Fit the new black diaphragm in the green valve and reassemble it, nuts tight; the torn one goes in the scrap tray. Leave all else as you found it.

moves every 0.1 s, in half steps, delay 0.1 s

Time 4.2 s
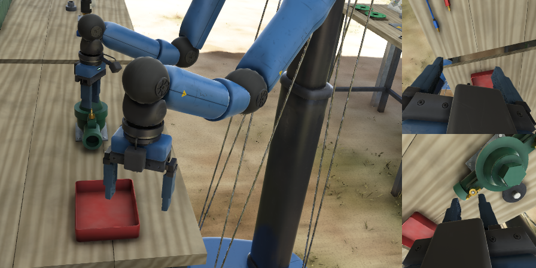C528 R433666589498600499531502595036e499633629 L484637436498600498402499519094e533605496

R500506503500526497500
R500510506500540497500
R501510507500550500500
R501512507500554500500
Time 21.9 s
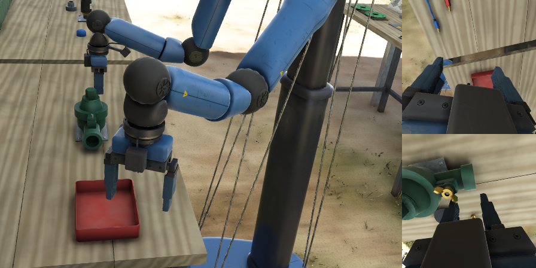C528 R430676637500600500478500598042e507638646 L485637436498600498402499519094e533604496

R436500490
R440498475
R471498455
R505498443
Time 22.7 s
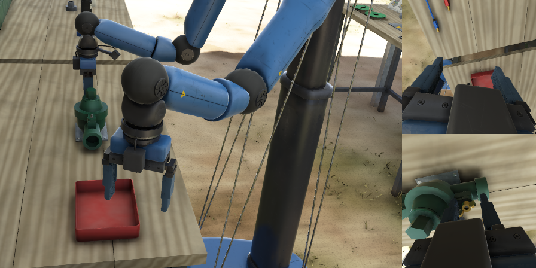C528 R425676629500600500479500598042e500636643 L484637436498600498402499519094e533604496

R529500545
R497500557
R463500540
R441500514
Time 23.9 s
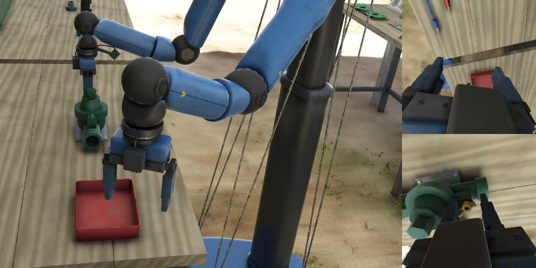C528 R425676629500600501478499598041e500636643 L484637436498600498402499519094e533604496

hold
hold
hold
R500500500500500500492
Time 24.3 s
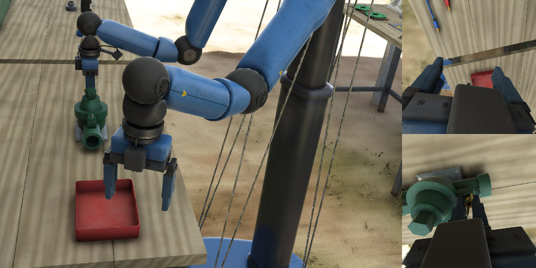C528 R425676628500600500478500598016e502636643 L484637436498600498402499519094e533604496

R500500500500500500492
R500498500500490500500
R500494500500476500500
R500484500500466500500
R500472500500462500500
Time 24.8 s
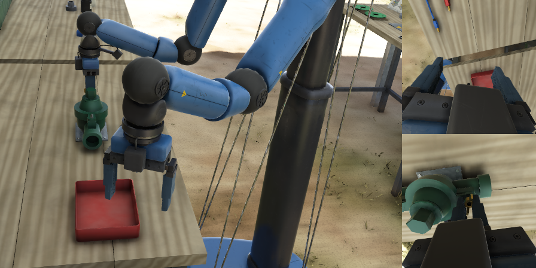C528 R425675628500600501470500595016e501636643 L484637436498600498402499519094e533604496

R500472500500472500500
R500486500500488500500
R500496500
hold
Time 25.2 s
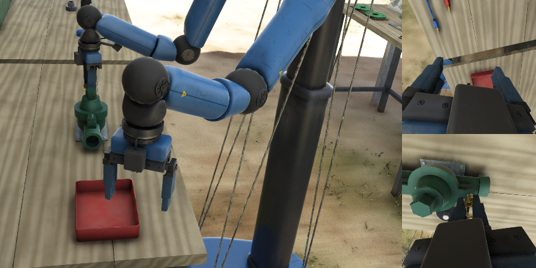C528 R425671628500600501452500588017e500636642 L484637436498600498402499519094e533604496

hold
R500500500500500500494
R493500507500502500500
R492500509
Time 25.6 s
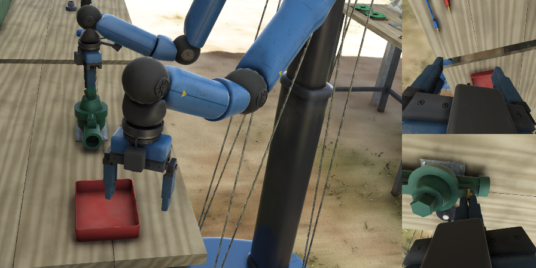C528 R425671628500600501452500588006e500636642 L484637436498600498402499519094e533604496

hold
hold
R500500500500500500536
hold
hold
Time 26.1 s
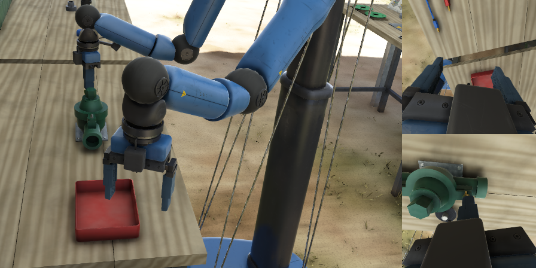C528 R424671629500600500452500588000e499635643 L484637436498600498402499519094e533604496

hold
hold
hold
hold
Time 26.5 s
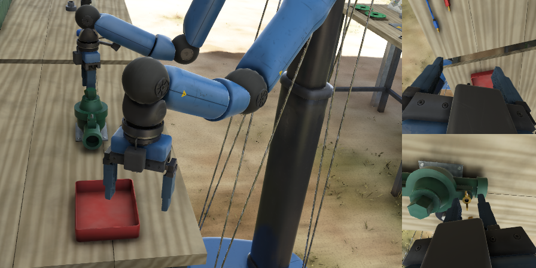C528 R424671629500600500452500588036e499635643 L484637436498600498402499519094e533604496

hold
R504494499499484501500
R507490496499468501500
R506500494500468500500
R504514496500474500491
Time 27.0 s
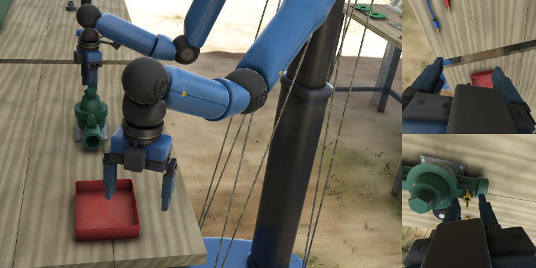C528 R425670629500600500445500584036e500636643 L484637436498600498402499519094e533604496

R504528499500486500500
R503532500500496500464
R500522500
hold
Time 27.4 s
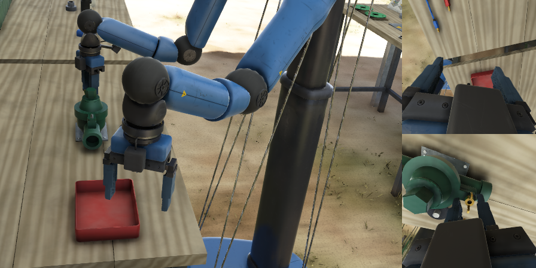C528 R426675628500600500433500574024e502636643 L484637436498600498402499519094e533604496

hold
R500502500500494500500
R500502500500468500500
R500500500500438500500
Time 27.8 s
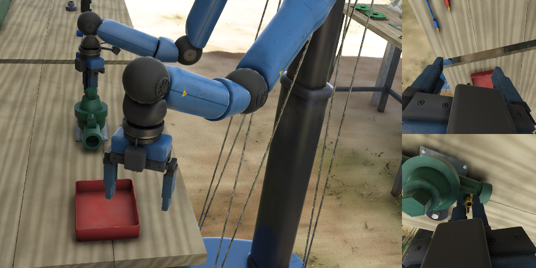C528 R425676628500600500431500573016e502636643 L484637436498600498402499519094e533604496

R500500500500418500500
R500496500500416500500
R501488499500444500500
R503480503501474499500
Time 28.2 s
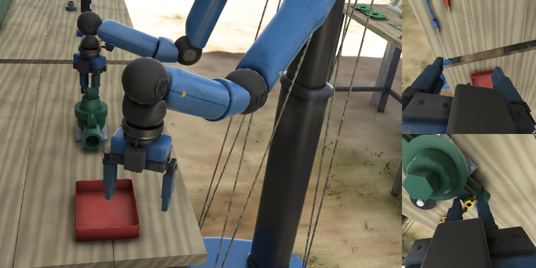C528 R425676627499600499406500534032e502636643 L484637436498600498402499519094e533604496

R507474507
R510472510
R503480508
hold
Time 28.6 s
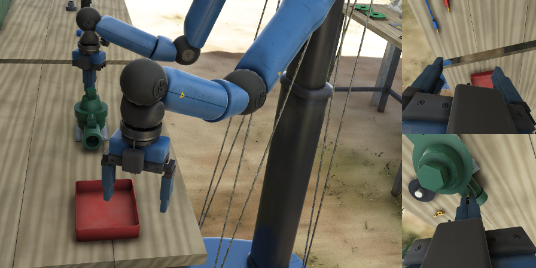C528 R425672627500600499403500524004e501636643 L484637435498600498402499519094e533604496

hold
R497502497
R500502497500500500533
hold
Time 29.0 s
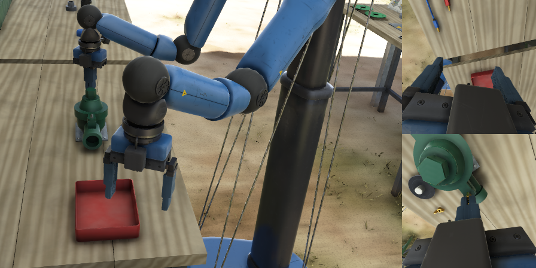C528 R426671628500600500403500523003e500636643 L484637436498600498402499519094e533604496

hold
hold
hold
hold
